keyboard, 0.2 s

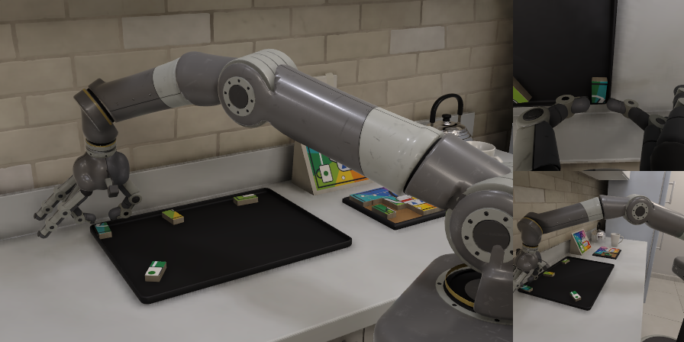R -342 524 1201, -14 96 24, -91 -3 -41, 26, tips 0 -26 158, 30 124 157, 0 24 160, -30 124 157. Base. Camera 562, 0 33 94, 100 1 0

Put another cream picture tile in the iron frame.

> a2 f1 s1 q1
